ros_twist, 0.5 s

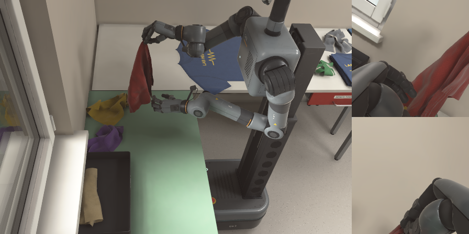R 566 -68 1284, 69 -17 -70, 68 -18 71, 0, tips 14 41 123, 23 45 123, 6 54 125, -13 48 121. L 500 -8 1006, 41 -85 -34, -90 -43 -1, 31, tips 17 -23 123, 26 -70 125, 6 -71 124, -15 -71 121. Base. Camera 612 1204 2133, -11 -69 -72, -99 8 8

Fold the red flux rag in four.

right_twist: {linear: {x: 0.000, y: 0.000, z: 0.000}, angular: {x: 0.00, y: 0.00, z: 0.00}}
right_gripper: {position: 0.000}
right_thumb: {thumb_x: 0.000, thumb_y: 0.000, thumb_z: 0.000}
right_index: {index_x: 0.000, index_y: 0.000, index_z: 0.000}
right_middle: {middle_x: 0.000, middle_y: 0.000, middle_z: 0.000}
right_ring: {ring_x: 0.000, ring_y: 0.000, ring_z: 0.000}
left_twist: {linear: {x: 0.025, y: -0.054, z: -0.019}, angular: {x: 0.00, y: 0.00, z: 0.01}}
left_gripper: {position: 0.032}
left_thumb: {thumb_x: 0.000, thumb_y: 0.000, thumb_z: 0.000}
left_index: {index_x: 0.000, index_y: 0.000, index_z: 0.000}
left_middle: {middle_x: 0.000, middle_y: 0.000, middle_z: 0.000}
left_ring: {ring_x: 0.000, ring_y: 0.000, ring_z: 0.000}
cmd_vel: {linear: {x: 0.000, y: 0.000}, angular: {z: 0.000}}
